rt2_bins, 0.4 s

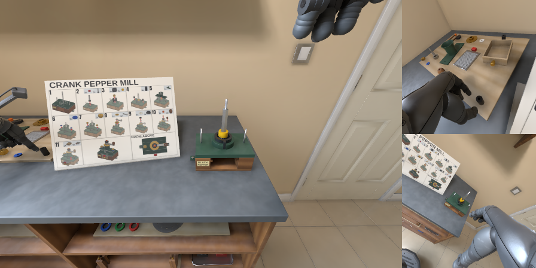R 303 -86 386, -3 0 -100, 100 0 -3, 96, tips 15 -12 123, 21 106 124, 4 106 125, -13 107 122, -28 104 102. L 632 591 64, 22 -17 -96, -49 -87 4, 16, tips 15 -25 124, 15 -69 126, 6 -44 74, -10 -40 66, -21 -40 59. Base. Head 0 17. Camera 215 3 367, 86 0 -52, 0 -100 0

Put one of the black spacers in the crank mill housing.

0 128 127 128 128 128 128 0 128 128 128 128 128 128 128 128 128 128 128 128 128 128 128 137 116 128 134 127 128 213 128 128 128 128 128 128 128 128 128 128 128 128 128 128 128 128 128 128 128 128
